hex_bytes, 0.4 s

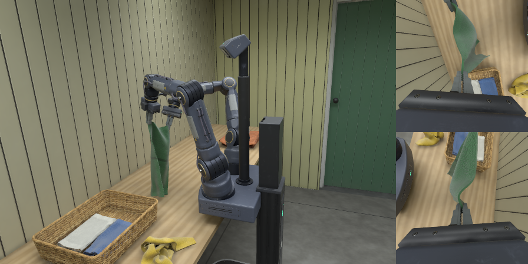R -199 429 1614, -29 87 -39, -95 -24 19, 3. L -275 345 1444, -22 95 23, 64 32 -70, 3. Base. Camera 1612, -1 28 96, 100 5 0

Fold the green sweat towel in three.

7BB9CE7496DD63885CFF274B6AB8818BB76C6A9FEE800800800
